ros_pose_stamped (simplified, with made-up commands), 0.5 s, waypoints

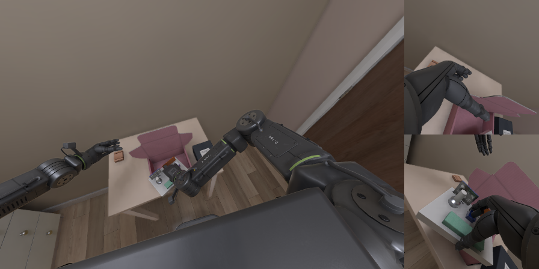R 369 69 921, 15 9 -98, 84 51 18, 68, tips 12 -4 105, 20 78 106, 5 77 106, -9 36 47, -18 35 43. L 511 252 1063, 27 -90 -34, -79 -41 46, 81, tips 13 10 103, 18 -89 104, 3 -90 105, -11 -90 102, -24 -88 86. Base. Head -15 54. Camera 125 -17 1560, 57 -15 -81, -26 -97 0
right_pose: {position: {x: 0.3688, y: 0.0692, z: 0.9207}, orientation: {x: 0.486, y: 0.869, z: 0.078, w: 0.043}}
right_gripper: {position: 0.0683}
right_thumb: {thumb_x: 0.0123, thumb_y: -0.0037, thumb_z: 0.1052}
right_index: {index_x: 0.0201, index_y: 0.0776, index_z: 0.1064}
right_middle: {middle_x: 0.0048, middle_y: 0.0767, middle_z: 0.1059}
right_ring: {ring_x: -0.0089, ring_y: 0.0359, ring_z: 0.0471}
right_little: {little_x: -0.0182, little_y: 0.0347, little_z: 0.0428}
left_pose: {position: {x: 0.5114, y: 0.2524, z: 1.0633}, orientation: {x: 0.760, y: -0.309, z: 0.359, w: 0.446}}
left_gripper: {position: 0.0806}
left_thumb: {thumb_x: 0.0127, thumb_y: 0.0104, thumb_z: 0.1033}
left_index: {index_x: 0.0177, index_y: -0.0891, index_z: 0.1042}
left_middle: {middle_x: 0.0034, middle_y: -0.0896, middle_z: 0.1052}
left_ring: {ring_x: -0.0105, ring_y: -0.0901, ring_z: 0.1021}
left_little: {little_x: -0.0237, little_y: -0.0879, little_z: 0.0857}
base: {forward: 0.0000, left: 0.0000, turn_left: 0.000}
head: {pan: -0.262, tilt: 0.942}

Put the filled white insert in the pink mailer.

right_pose: {position: {x: 0.4234, y: 0.0726, z: 0.9093}, orientation: {x: 0.588, y: 0.804, z: 0.071, w: 0.056}}
right_gripper: {position: 0.0532}
right_thumb: {thumb_x: 0.0118, thumb_y: 0.0186, thumb_z: 0.1063}
right_index: {index_x: 0.0200, index_y: 0.0709, index_z: 0.1070}
right_middle: {middle_x: 0.0049, middle_y: 0.0612, middle_z: 0.1041}
right_ring: {ring_x: -0.0091, ring_y: 0.0362, ring_z: 0.0470}
right_little: {little_x: -0.0179, little_y: 0.0348, little_z: 0.0428}
left_pose: {position: {x: 0.5115, y: 0.2524, z: 1.0632}, orientation: {x: 0.759, y: -0.310, z: 0.360, w: 0.446}}
base: {forward: -0.0001, left: 0.0000, turn_left: 0.000}
